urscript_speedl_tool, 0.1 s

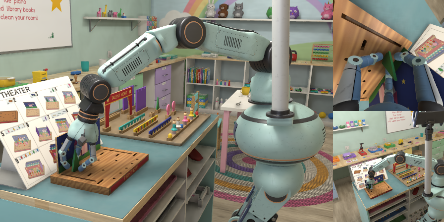R -276 433 992, -28 96 -2, -90 -26 35, 29, tips 0 -23 145, 19 12 146, -19 12 146. Base. Camera 476, 1 25 97, 100 -2 0

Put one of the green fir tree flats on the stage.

speedl(in_tool([0.005, 0.014, -0.042, 0.00, 0.00, 0.00]), a=5)
rq_move(187)
set_thumb([0.000, -0.012, 0.000])
set_index([0.000, 0.000, 0.000])
set_middle([0.000, 0.000, 0.000])
set_base([0.000, 0.000, 0.00])
